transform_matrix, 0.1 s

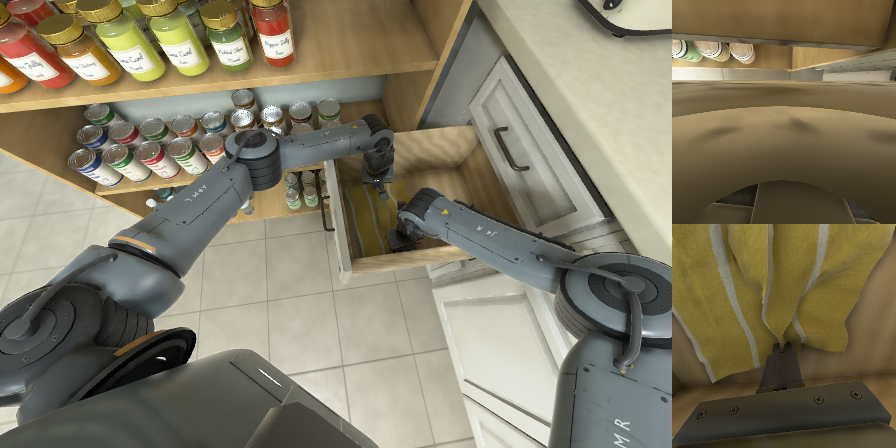R 478 -40 465, -3 -3 -100, 72 -70 0, 2. L 647 123 481, 23 -5 -97, 48 -86 16, 2. Base. Head 31 69. Camera 208 29 1185, 31 19 -93, 52 -85 0
right matrix: 0.696 0.718 -0.033 0.478 0.717 -0.696 -0.035 -0.040 -0.048 0.000 -0.999 0.465; gripper: 0.002
left matrix: 0.843 0.485 0.231 0.647 0.508 -0.859 -0.053 0.123 0.173 0.162 -0.971 0.481; gripper: 0.002
base: 0.000 0.000 0.000
head: 0.548 1.201

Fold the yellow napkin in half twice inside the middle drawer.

right matrix: 0.714 0.699 -0.042 0.477 0.698 -0.715 -0.038 -0.039 -0.057 -0.002 -0.998 0.472; gripper: 0.000
left matrix: 0.844 0.484 0.231 0.648 0.508 -0.860 -0.053 0.122 0.173 0.162 -0.971 0.486; gripper: 0.000
